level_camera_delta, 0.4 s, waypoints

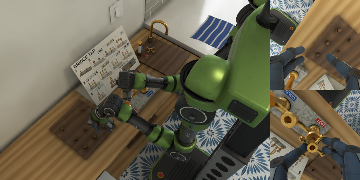R -47 1080 707, 1 100 1, 14 1 -99, 28, tips 0 -23 145, 12 23 146, -12 22 147. L -165 1089 517, 0 100 0, -100 0 9, 46, tips 0 32 145, 12 -31 147, -12 -30 146. Base. Camera 1262, 0 83 56, 100 0 0

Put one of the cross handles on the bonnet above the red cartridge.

R500527500500500500485t500510497i500491497m500491497 L500500500500500500501t500500500i500500500m500499500
